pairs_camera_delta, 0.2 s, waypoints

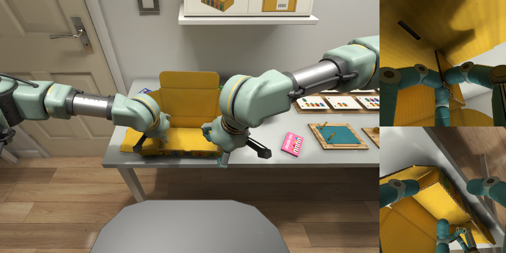R 92 60 510, -2 44 90, -93 32 -18, 64, tips 0 -39 142, 35 20 142, -35 20 142. L -105 16 659, 7 21 98, -100 -3 7, 1, tips 0 10 132, 5 -5 129, -7 -5 130. Base. Head 0 47. Camera 531, 0 -68 -73

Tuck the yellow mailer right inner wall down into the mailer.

R: position x=+48 y=-15 z=-25 rotation rx=-1.6 ry=+0.2 rz=+3.9 grip=+6 thumb thumb_x=+0 thumb_y=-4 thumb_z=+3 index index_x=+4 index_y=+2 index_z=+4 middle middle_x=-4 middle_y=+2 middle_z=+4 | L: position x=-1 y=+4 z=+4 rotation rx=-0.6 ry=+0.0 rz=-0.2 grip=+10 thumb thumb_x=+0 thumb_y=-18 thumb_z=-16 index index_x=-19 index_y=+13 index_z=-20 middle middle_x=+21 middle_y=+13 middle_z=-21 | base forward=+0 left=+0 turn_left=+0.0 | head pan=-0.1 tilt=+0.0
